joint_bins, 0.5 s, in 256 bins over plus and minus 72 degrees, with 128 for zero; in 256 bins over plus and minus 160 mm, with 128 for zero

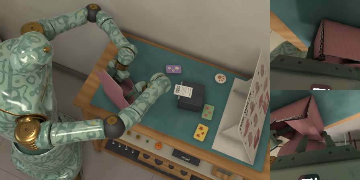R joints 111 9 -103 56 -102 137 -30, 523 -72 83, -62 3 -79, 34 -89 -30, 53. L joints 98 32 -89 98 -92 99 65, 438 64 37, -49 -31 -82, 53 -85 1, 9. Torso joints 185. Base. Camera 437 -708 1358, 8 48 -87, 99 -14 1

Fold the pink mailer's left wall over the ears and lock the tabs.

133 110 109 125 116 132 121 102 128 128 128 128 128 128 128 0 128 128 128 128
